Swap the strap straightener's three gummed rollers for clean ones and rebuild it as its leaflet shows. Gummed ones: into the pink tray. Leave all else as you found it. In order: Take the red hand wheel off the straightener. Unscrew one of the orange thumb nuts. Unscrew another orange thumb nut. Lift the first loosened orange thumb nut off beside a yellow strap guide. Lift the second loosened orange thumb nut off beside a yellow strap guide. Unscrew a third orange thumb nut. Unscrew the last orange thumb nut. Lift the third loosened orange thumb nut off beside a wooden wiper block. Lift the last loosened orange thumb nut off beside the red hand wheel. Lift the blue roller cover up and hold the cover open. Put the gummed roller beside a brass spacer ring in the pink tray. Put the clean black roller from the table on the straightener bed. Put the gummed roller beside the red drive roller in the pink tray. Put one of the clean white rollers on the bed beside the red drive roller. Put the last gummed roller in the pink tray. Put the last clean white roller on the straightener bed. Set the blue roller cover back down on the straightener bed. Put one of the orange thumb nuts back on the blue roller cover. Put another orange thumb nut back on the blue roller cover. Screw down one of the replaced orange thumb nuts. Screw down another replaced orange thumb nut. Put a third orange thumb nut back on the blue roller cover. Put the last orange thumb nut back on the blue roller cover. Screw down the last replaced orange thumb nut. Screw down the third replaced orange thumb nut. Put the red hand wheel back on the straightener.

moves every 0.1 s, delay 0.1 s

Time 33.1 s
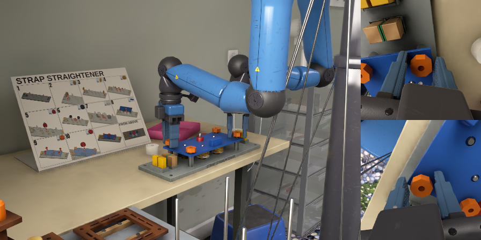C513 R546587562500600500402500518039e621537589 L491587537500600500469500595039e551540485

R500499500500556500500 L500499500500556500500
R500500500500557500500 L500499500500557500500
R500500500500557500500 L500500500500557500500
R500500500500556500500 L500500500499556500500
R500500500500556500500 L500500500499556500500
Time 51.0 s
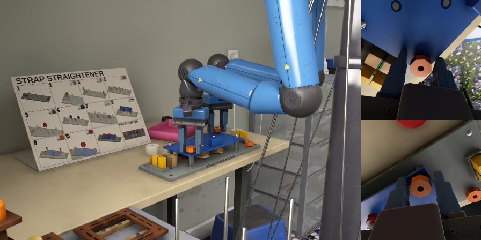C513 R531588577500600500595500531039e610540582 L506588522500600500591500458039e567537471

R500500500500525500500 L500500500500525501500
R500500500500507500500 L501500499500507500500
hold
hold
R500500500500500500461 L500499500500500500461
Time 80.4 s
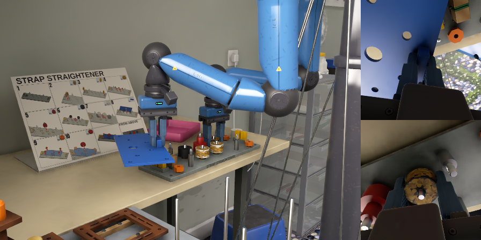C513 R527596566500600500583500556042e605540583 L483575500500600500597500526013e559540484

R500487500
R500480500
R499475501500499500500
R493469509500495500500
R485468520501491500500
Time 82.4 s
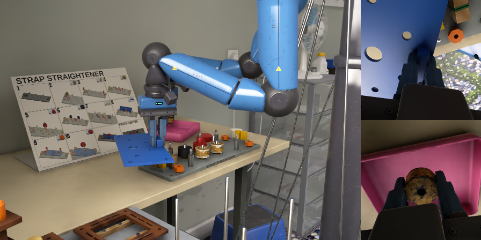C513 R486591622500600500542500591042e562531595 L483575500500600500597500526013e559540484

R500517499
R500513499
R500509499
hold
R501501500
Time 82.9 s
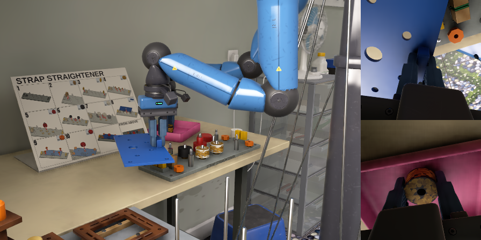C513 R486599622500600500542500591042e561531595 L483575500500600500597500526013e559540484

hold
hold
R500499500500500500514
hold
hold
hold
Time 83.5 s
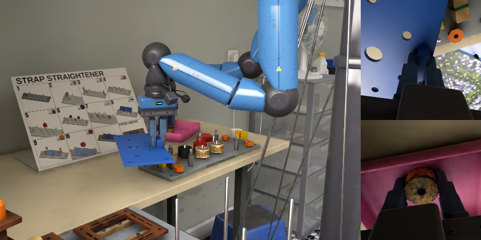C513 R486599622500600500542500591052e561531595 L483575500500600500597500526013e559540484

hold
R500494500
R500488500
R501482500
R501478502500501500500
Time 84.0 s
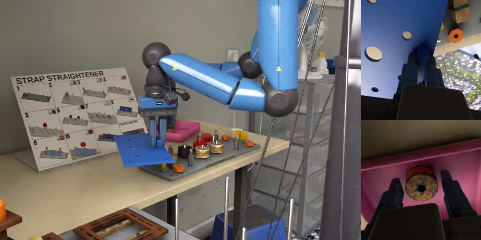C513 R486597622500600500542500591056e562531595 L483575500500600500597500526013e559540484

R499478514500505501500
R498481528501509502500
R498489540501510502500
R498496546501510502500
R498499547502510502500
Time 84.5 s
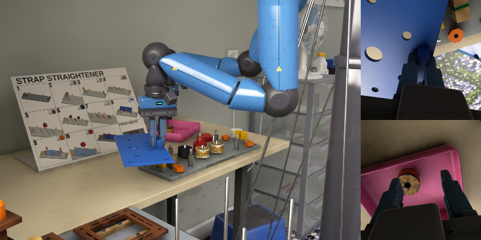C513 R486587633497600502552500586056e560529599 L483575500500600500597500526013e559540484

R499499547502509502500
R499500547502509503500
R498500544502509503500
R498502535502508502500
R499503525502506501500
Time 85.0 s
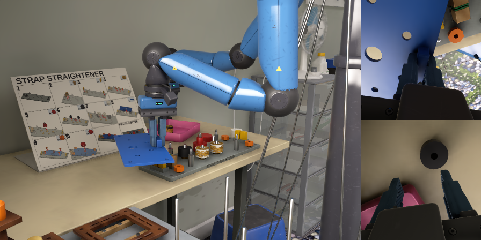C513 R485587658494600505566500575056e555523611 L483575500500600500597500526013e559540484

R500503512
hold
hold
hold
hold
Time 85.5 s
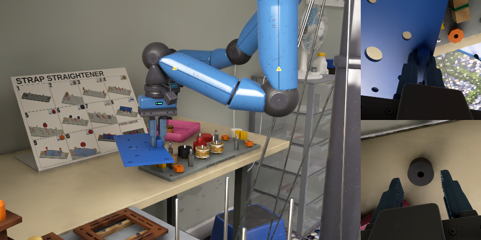C513 R485588665493600507570500571056e553520615 L483575500500600500597500526013e559540484

hold
R500508501
R499516501
R499520500500501500500
R499521500
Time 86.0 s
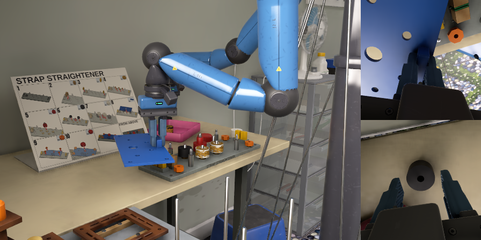C513 R485593665493600507570500571056e553520615 L483575500500600500597500526013e559540484

R500518500
R501512500
R501505500
hold
R500500500
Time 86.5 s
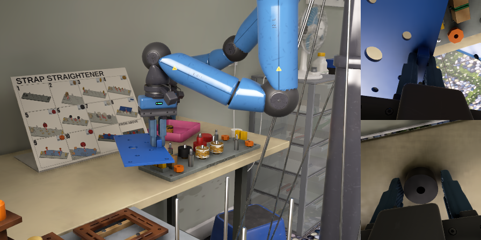C513 R485600665493600507571500571056e551517617 L483575500500600500597500526013e559540484

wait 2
R500499500500500501460
R500499499500500500460
R501500499500500500460
R500500500500500500460
R500500500500500500490
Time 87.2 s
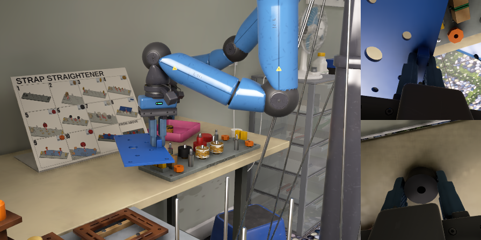C513 R484600665493599507571500571043e551518616 L483575500500600500597500526013e559540484

R500500500500500500490
R500498500500500500490
R500486500
R500471500500501500500
R502459497500502500500
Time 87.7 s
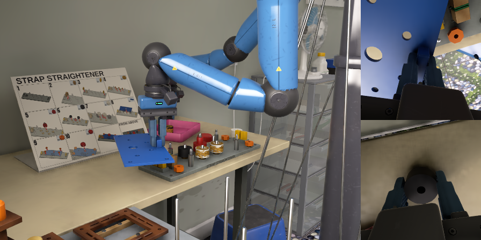C513 R484598665493600507571500571043e552519616 L483575500500600500597500526013e559540484

R505455490500502500500
R511464476500502500500
R517478463500503500500
R520491456499503499500
R521497453499502499500
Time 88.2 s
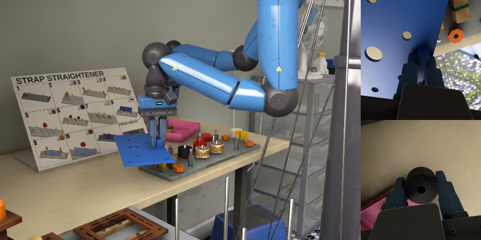C513 R489578655492599508574500568043e560527607 L483575500500600500597500526013e558540484

R521500452500502500500
R521501452500502500500
R522501451499502500500
R522501451499503499500
R521501452
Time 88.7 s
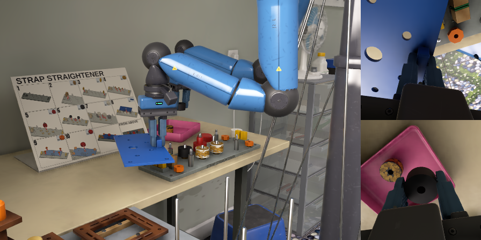C513 R500578629493599508576500565043e575536592 L483575500500600500597500526013e558540484

R521501452499502500500
R521501452499503500500
R522500452
R522500452499502500500
R521501452499502500500
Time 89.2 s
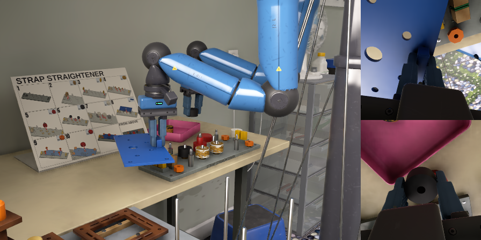C513 R511578603494599508579500561043e591540583 L483575500500600500597500526013e558540484

R521501452500502500500
R521501452500502500500
R521503452499503500500
R520505455
R515511466499502499500
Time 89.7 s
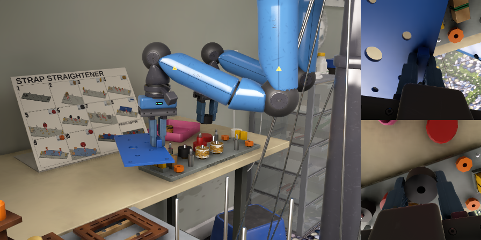C513 R522578577494599509582500558043e603540582 L483575500500600500597500526013e559540484

R509516479
R504512491499501500500 L500499500
hold
hold
hold
